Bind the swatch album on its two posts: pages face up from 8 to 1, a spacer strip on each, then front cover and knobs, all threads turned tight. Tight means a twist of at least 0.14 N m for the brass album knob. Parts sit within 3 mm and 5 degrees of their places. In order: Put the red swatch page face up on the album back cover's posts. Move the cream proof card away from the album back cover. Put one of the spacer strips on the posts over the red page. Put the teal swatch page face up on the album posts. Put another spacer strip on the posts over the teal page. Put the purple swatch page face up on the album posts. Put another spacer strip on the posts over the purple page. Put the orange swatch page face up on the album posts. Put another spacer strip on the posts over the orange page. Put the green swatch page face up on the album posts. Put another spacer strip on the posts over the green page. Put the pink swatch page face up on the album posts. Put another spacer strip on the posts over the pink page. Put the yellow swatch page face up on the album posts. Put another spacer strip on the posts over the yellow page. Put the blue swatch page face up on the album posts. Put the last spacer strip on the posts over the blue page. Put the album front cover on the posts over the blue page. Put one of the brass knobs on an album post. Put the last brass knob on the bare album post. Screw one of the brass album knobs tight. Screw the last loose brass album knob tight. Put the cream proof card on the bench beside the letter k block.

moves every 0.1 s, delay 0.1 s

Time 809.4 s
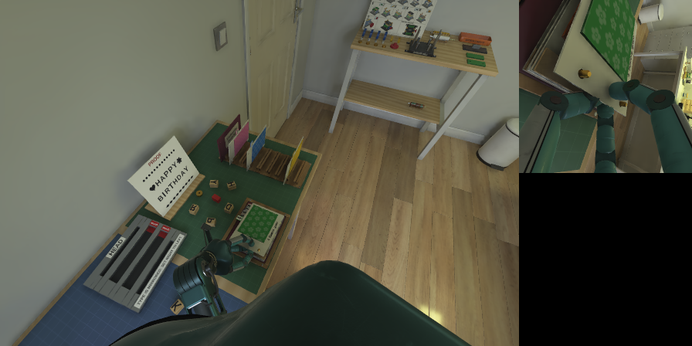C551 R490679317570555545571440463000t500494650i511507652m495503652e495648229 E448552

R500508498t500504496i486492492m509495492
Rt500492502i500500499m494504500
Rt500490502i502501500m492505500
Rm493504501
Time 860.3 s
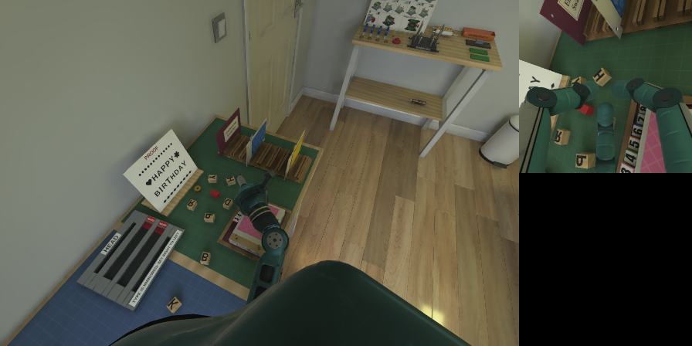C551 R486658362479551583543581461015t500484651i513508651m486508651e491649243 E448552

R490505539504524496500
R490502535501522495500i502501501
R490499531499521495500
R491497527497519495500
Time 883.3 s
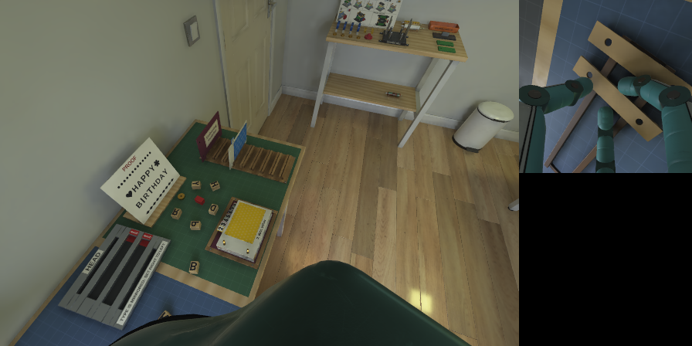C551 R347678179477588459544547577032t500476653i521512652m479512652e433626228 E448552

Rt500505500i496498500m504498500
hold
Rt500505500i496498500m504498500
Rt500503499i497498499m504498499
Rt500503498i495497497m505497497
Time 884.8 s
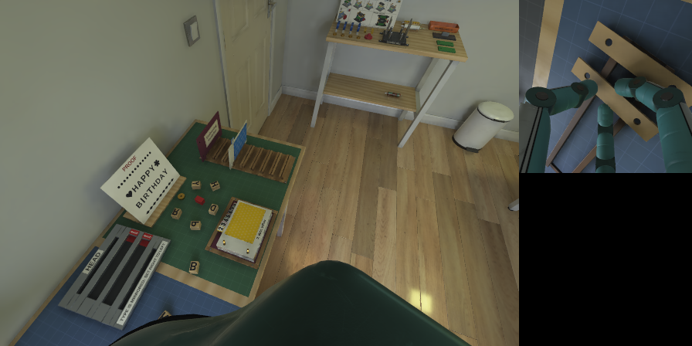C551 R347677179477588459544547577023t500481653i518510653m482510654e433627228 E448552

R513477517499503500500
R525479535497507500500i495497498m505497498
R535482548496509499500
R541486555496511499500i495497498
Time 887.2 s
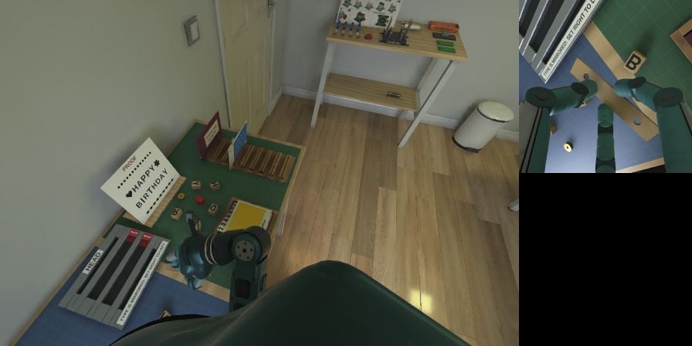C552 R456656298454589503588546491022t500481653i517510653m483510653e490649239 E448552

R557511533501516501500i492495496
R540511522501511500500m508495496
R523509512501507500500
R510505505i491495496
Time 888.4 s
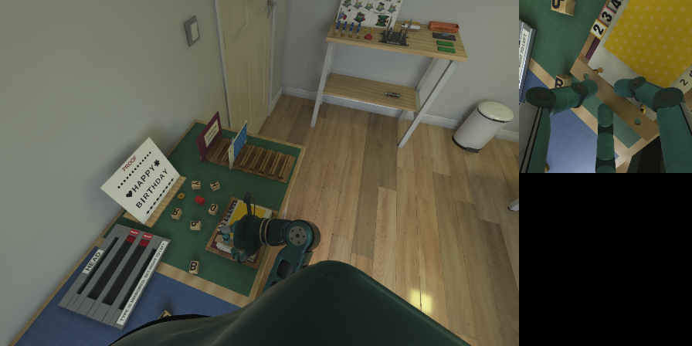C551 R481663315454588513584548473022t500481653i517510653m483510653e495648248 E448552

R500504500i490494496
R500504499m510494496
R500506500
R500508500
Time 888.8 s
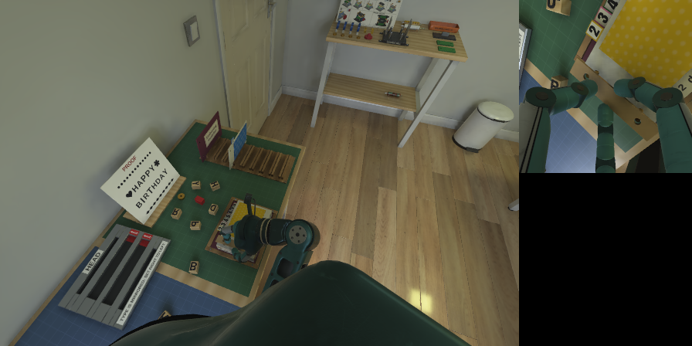C551 R481665316454588513584548473022t500481653i517510653m483510653e495648249 E448552

Ri490494495m510494495
hold
R500500500
hold
hold
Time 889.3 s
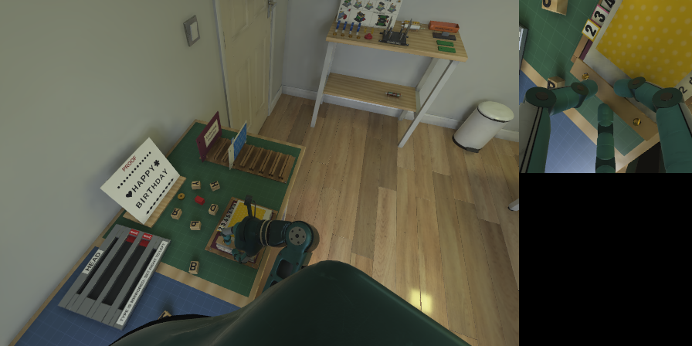C551 R481667316454588513584548473022t500481653i517510653m483510653e495648248 E448552

R500503500
R500505500t500498500i492495495m508495495
R500504500t500495500i494497495m506497495
Rt500496500i495497495m505497495
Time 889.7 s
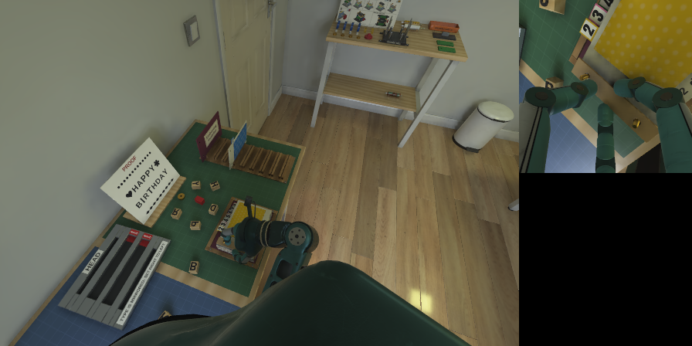C552 R481668315454588513584548473023t500480653i517510653m483510653e494648247 E448552

Ri496497496
Rt500498500i497498497m503498497
R502500499t500497500i499499498m501499498
R503500499i500500498m500500498
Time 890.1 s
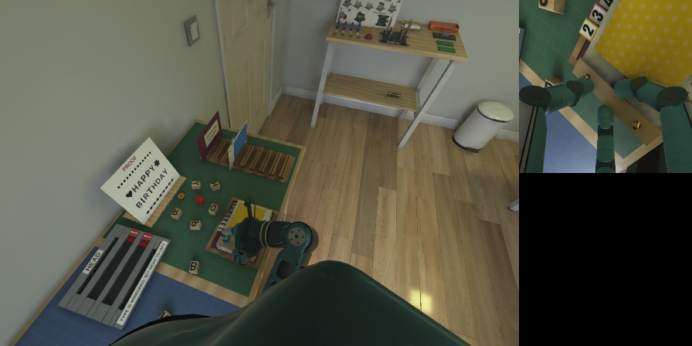C552 R481668316454588513584548473026t500476653i517510650m483510650e494648247 E448552

R504498499i501500499m500500499
R504494499i501501500m499500500
R505487498i502501501m499501501
R504480501501502501500t500504500i502501502m496502502
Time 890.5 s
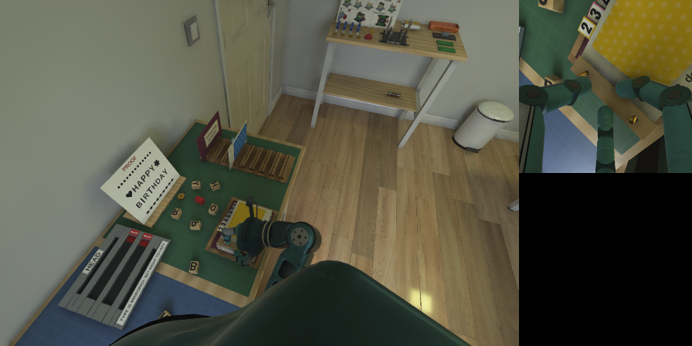C551 R482667315454588513584548473029t500474653i519511650m482511650e495648248 E448552

R494472512508511505500t500506500i500500503m495503503
R484469526516520509500
R480481541520524509500t500504500i498499501
R483497554521525508500t500501500m500500501
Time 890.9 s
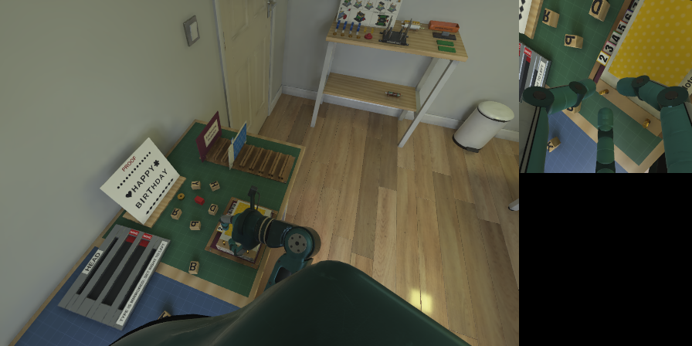C552 R479655323452580535573559466030t500480653i519511653m477513652e493648245 E448552

R486508560519524506500t500504498i495497498m505497498
R489512560517523504500t500501500i498499500m502499500
R490513558515523502500i498499500m505497500
R489512555514524501500
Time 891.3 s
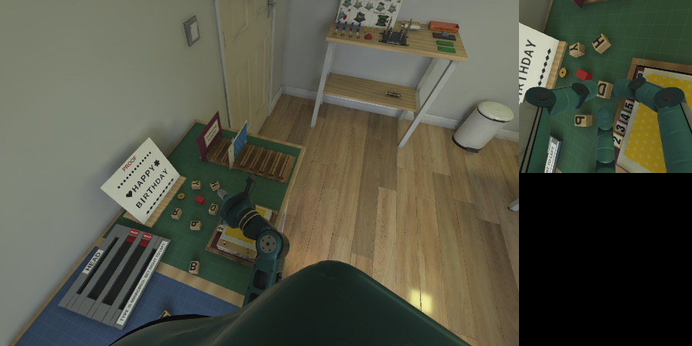C552 R473658348463564568556573461024t500482652i516509652m479512652e490649239 E448552

R488510552512524499500m504498500
R488509550510524498500t500502499i497498499m503499499
R488506545507523497500t500500499i499500500m502499500
R489504539504522497500
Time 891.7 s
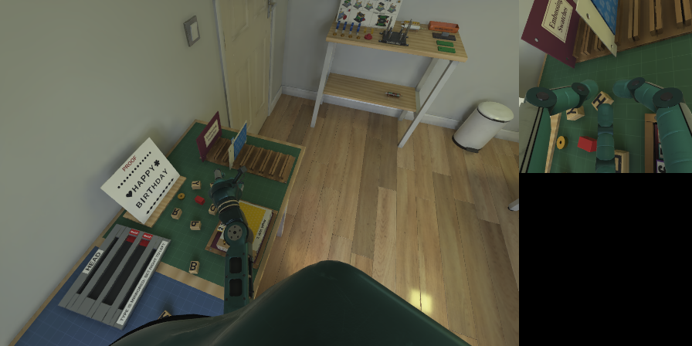C551 R469661371490552585542580457020t500482652i515509652m483510652e489648246 E448552

R490502535502522496500t500499500
R490501532500522495500
R493502523499518496500
R496500514499512498500
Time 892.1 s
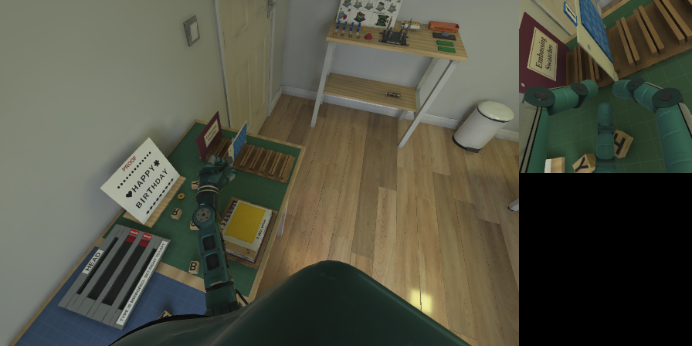C552 R466661385519550585532579447020t500481652i515509652m484509653e482645262 E448552

R499500506499506499500
hold
hold
hold
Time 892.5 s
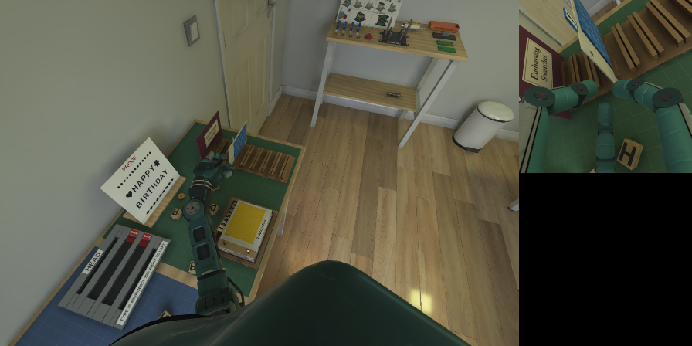C552 R465662387526550582528578444020t500481652i515509652m484509653e478643268 E448552

R505508513
R509515525
R510516527
R507513521t500502501i498499501m503498500
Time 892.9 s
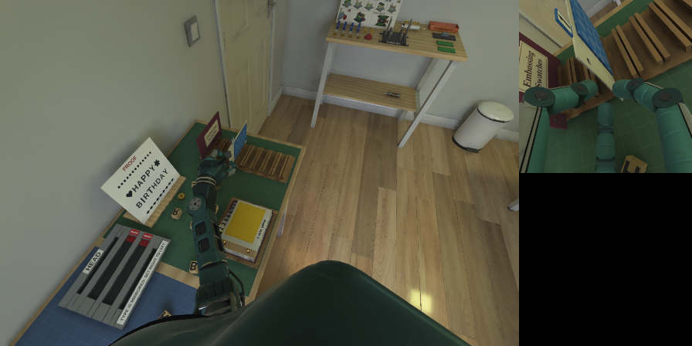C551 R468665393526550583529578444020t500481652i515509652m484509653e478641273 E448552

R504508513t500504501i496498501m505497500
R502503507501500500500t500504500i496498500
R501501502t500506500i495497500m505497500
Rt500506500i494497500m505497500
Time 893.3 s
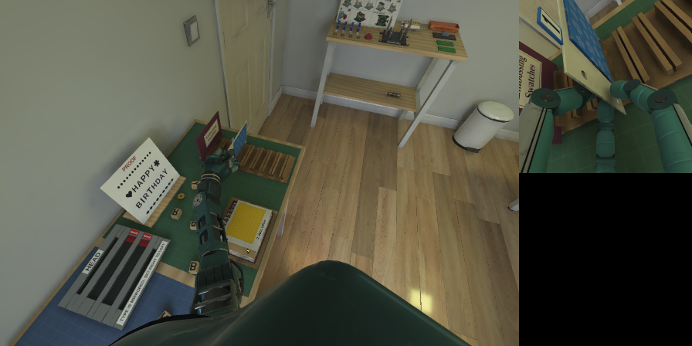C551 R469668398526549583529578444012t500485653i512507653m488507653e477637279 E448552

Rt500505500i495497500m505497500
Rt500506499i494497499m505497499
Rt500502499i496498498m503498499
Rt500513492i481489487m517490488
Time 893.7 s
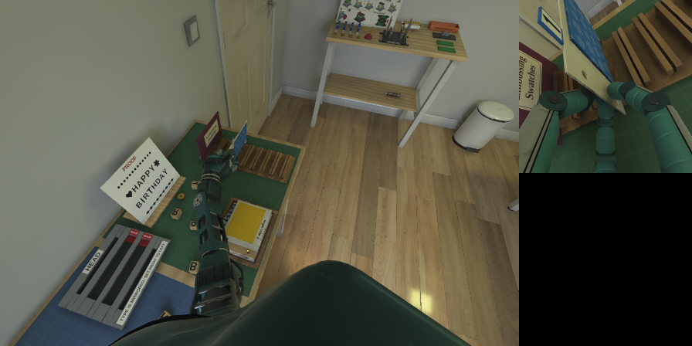C552 R469668398526549583529578444003t500491653i509505654m492505653e477637279 E448552

Rt500524484i468481472m530483474
R499495497t500531477i461477460m537479462
R497489492t500529478m535480465
R493482483
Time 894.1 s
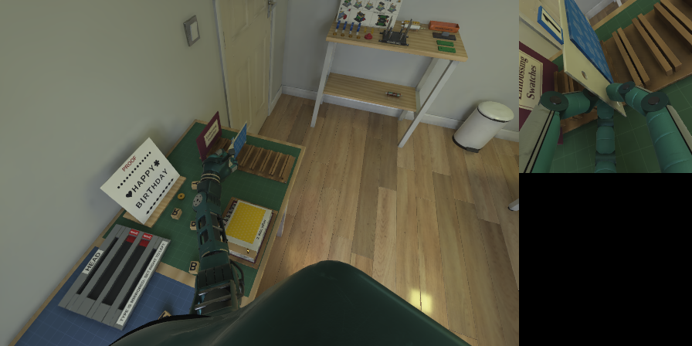C552 R469667397526550583529578444000t500494651i508504652m494503651e477637279 E448552

R489475475501498498500i462478462m535480465
R480463477506492491500
R473455485512486483500
R469453492513483480500
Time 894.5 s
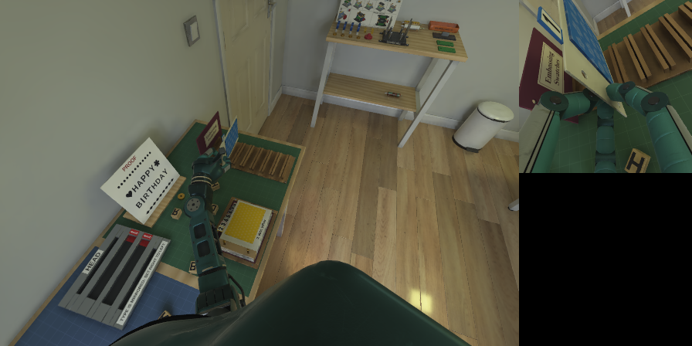C551 R463655389524543587539578451000t500494650i508505652m495503651e478642269 E448552

R469457494510483481500
R468461495507483482500
R466468492504482482500
R462475485500482479500
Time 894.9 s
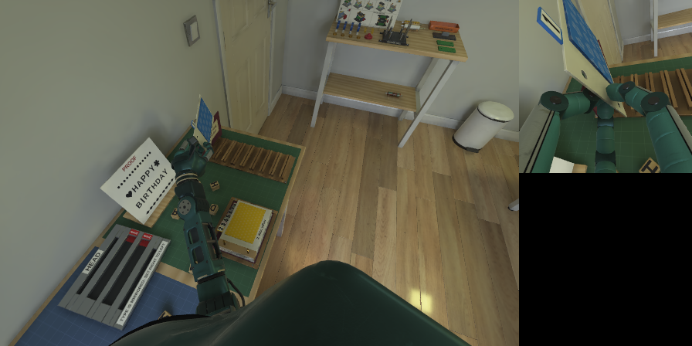C552 R449637387510525596569568475000t500494650i508505652m495503651e479643265 E448552

R462484477497484475500
R467495467495488470500
R477505458494492467500
R498514452492498467500
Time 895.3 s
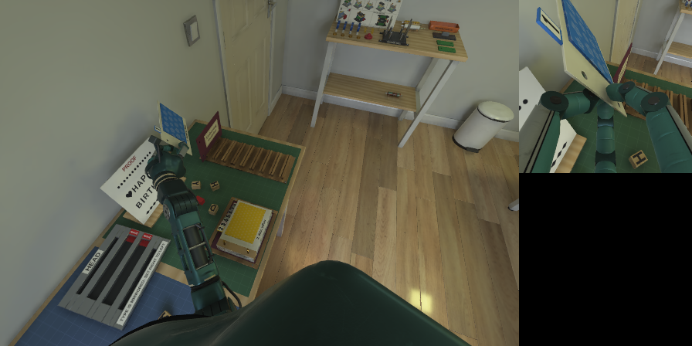C552 R434632376500528596593536489000t500494650i508505652m495503651e478644263 E448552

R518520449491504467500
R536522451490510471500
R545521454491513475500
R550520455491515478500
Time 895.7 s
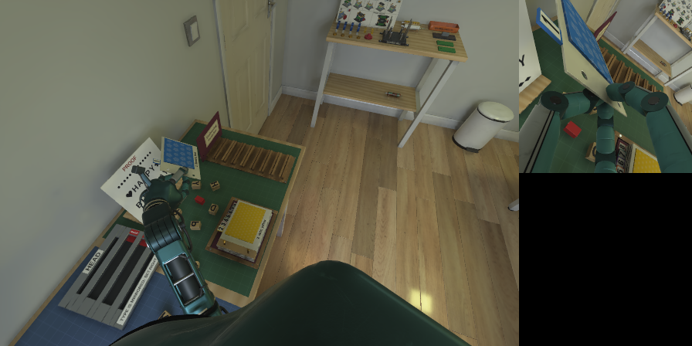C551 R444641355522536591598491480000t500494650i508505652m495503651e481647251 E448552

R550518455491515481500
R550516454491514482500
R550516453491514482500
R548517453491515482500
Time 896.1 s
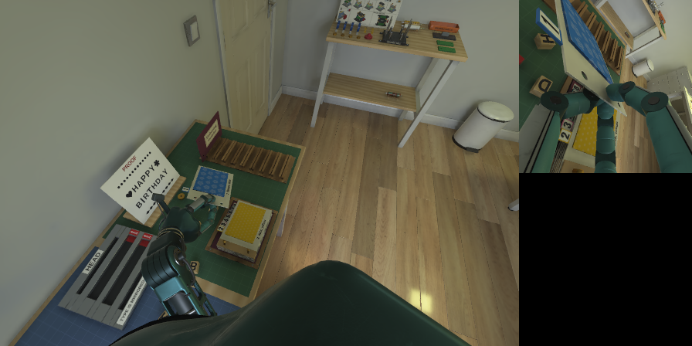C552 R466648336549537579586462465000t500494650i508505652m495503651e489649239 E448552

R545518454491515482500
R533515466492512486500
R519512480494508491500
R508507491497504495500
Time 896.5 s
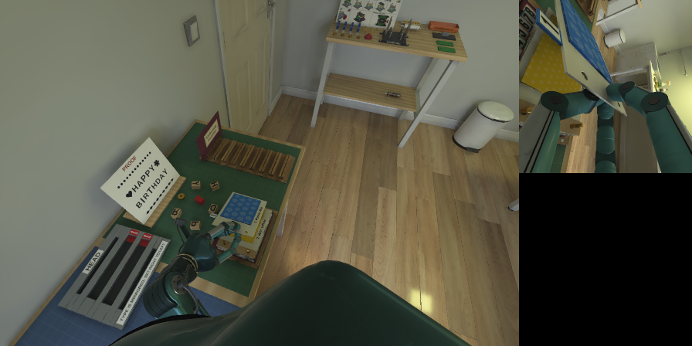C551 R483654319569532565568441456000t500494650i508505652m495503651e497648230 E448552

hold
hold
hold
hold
hold
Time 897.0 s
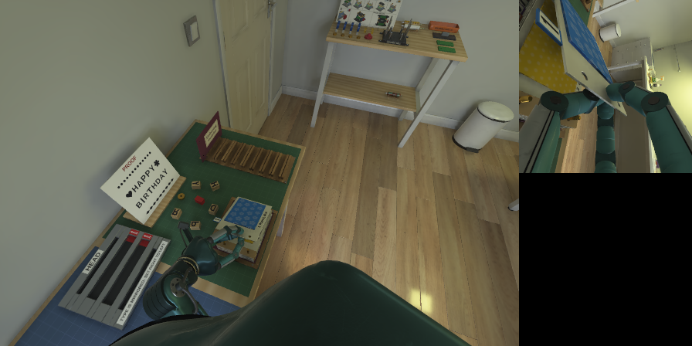C551 R484655317572531563565438456000t500494650i508505652m495503651e498648229 E448552

R499501501
hold
hold
R500500500
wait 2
R499506498500501499500
R498511496500502499500
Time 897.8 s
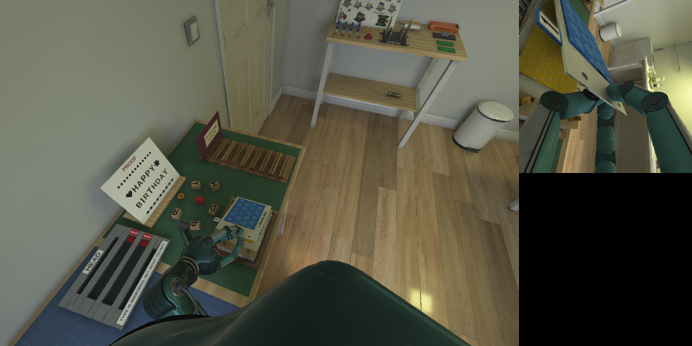C552 R484655318572531563565438456000t500494650i508505652m495503651e498648229 E448552

R498510496500502501500
R499506497498502504500
R499506497496503507500
R499508497494504508500
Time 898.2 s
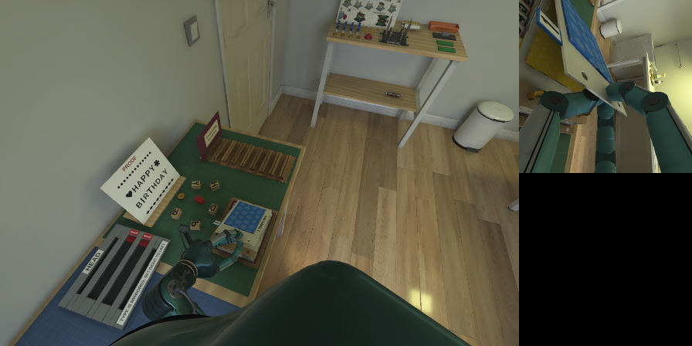C552 R483659316573533560565439455000t500494650i508505652m495503651e498648229 E448552

R498511497490503509500
R498513496487501509500
R499514496485499508500
R500514497485497506500
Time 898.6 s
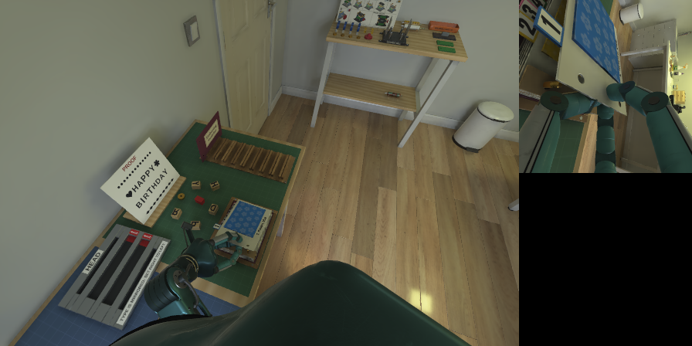C551 R483664314570548552570441460000t500494650i508505652m494503651e496648231 E448552

R500510498489497504500t500527479m535480464
hold
R500505500
hold
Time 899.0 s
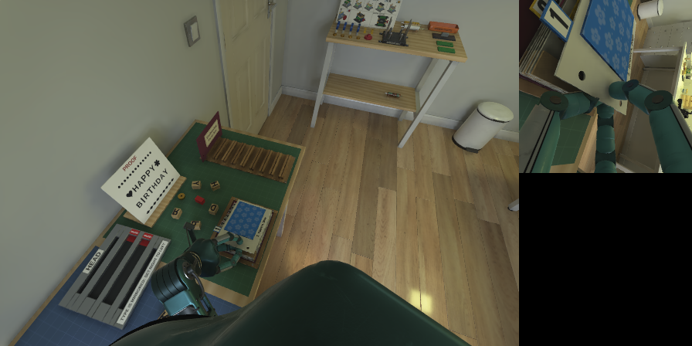C551 R482666314567556549574440468000t500494651i511506653m495503652e494648232 E448552

hold
R501506499496501501500
R501507499497501500500
R500508499497500500500
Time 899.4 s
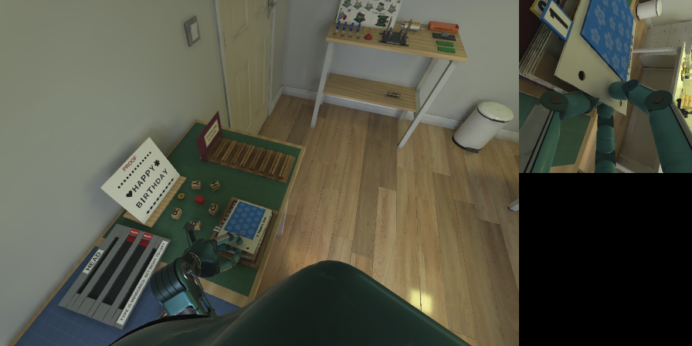C551 R482667314567555549573440468000t500494650i511506653m495503652e494648232 E448552

R500509499498500501500
R501509499498500501500
R501508500498501501500
hold
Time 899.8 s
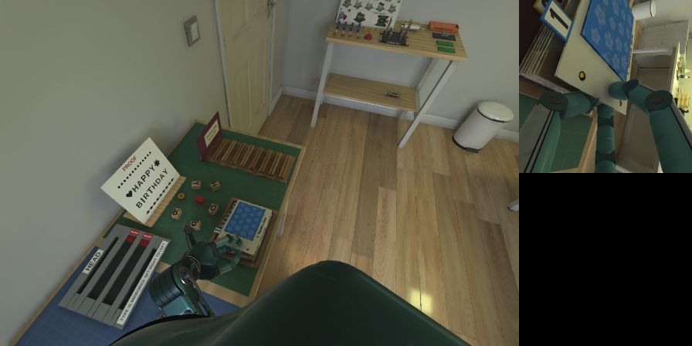C551 R482668314569552551571439466000t500494650i511506653m495503652e496648231 E448552

hold
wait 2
Rt500525482i462478466m532482468
Rt500512492i475486483m518489485
Rt500497499i494497496m500500497
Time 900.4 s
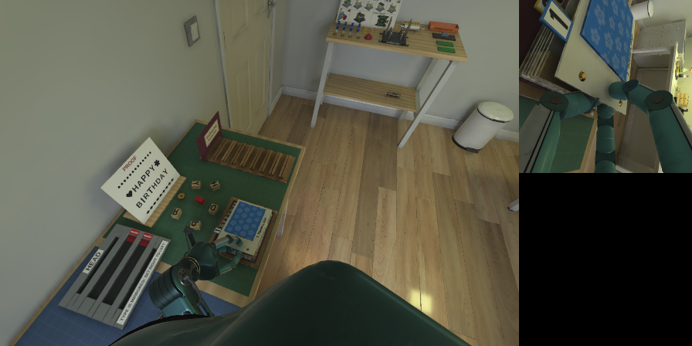C551 R482669314569551551571439465000t500494651i511506653m495503652e496648231 E448552

R501504500496500502500t500491502i502501500m492504501
Rt500490502i502501500m491505501
Rt500489503m492505501
Rt500488504m494504501
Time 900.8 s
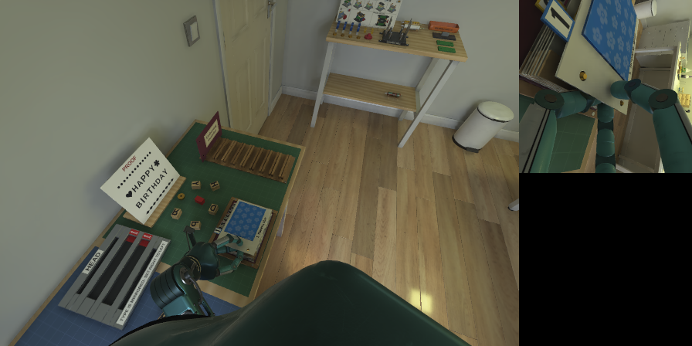C551 R482669313568553550572439466009t500492649i513508653m488507652e496648230 E448552

Rt500487505m499501500
R499503498t500486506m501499500
R498503496t500493503i497498498m504498498
R497503492t500499501i492496496m508496496
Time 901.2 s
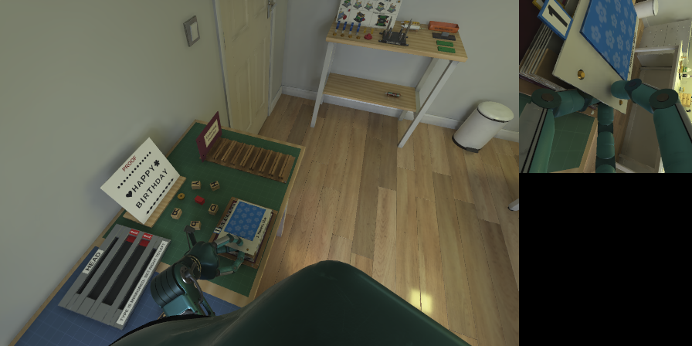C551 R482669313568554550572439466012t500490649i514508652m485508652e495648231 E448552

R496502487t500503499i489494494m510494494
R495495484t500501500i491495496m507496496
R495484485t500497501i498499498m499500500
R496480490t500492503i507504503m492505504
